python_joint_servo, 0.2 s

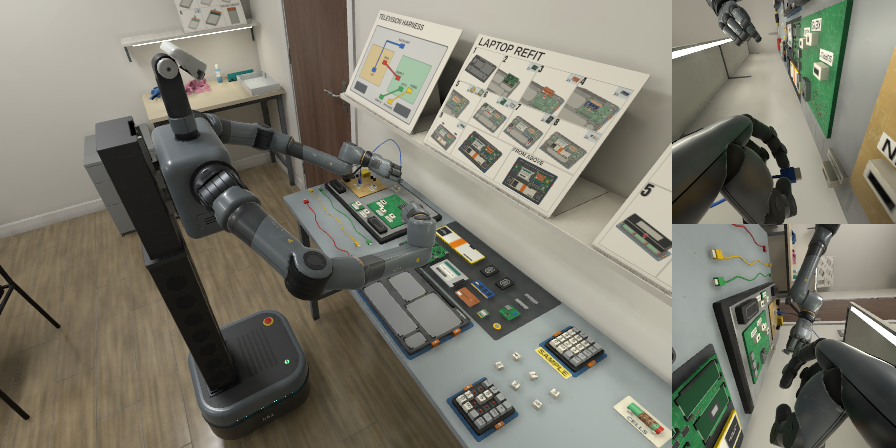R joints 23 70 -38 79 -31 43 35, 638 -302 116, 75 19 -64, -9 98 19, 8, tips 17 29 108, 25 64 109, 6 44 75, -13 41 66. L joints 56 33 -71 63 4 6 4, 766 4 84, 84 -14 -52, 3 98 -21, 3, tips 17 -32 108, 25 -58 109, 6 -45 64, -14 -43 56. Torso joints 630. Base. Camera -11 -1042 877, 33 71 -62, 89 -46 -6
right.servo_j([0.409, 1.223, -0.663, 1.387, -0.543, 0.753, 0.616])
right.gripper.move(0.008)
right.move_thumb(0.017, 0.029, 0.108)
right.move_index(0.025, 0.064, 0.109)
right.move_middle(0.006, 0.044, 0.075)
right.move_ring(-0.013, 0.041, 0.066)
left.servo_j([0.969, 0.582, -1.246, 1.108, 0.071, 0.111, 0.076])
left.gripper.move(0.003)
left.move_thumb(0.017, -0.032, 0.108)
left.move_index(0.025, -0.058, 0.109)
left.move_middle(0.006, -0.045, 0.064)
left.move_ring(-0.014, -0.043, 0.056)
torso.move(0.630)
base.move(0.000, 0.000, 0.000)

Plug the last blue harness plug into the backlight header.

right.servo_j([0.409, 1.222, -0.662, 1.386, -0.543, 0.753, 0.615])
right.move_thumb(0.016, 0.029, 0.108)
right.move_index(0.026, 0.064, 0.109)
left.servo_j([0.961, 0.576, -1.235, 1.098, 0.067, 0.125, 0.062])
left.gripper.move(0.000)
left.move_thumb(0.020, -0.047, 0.100)
left.move_index(0.024, -0.043, 0.099)
left.move_middle(0.006, -0.046, 0.063)
left.move_ring(-0.014, -0.044, 0.055)
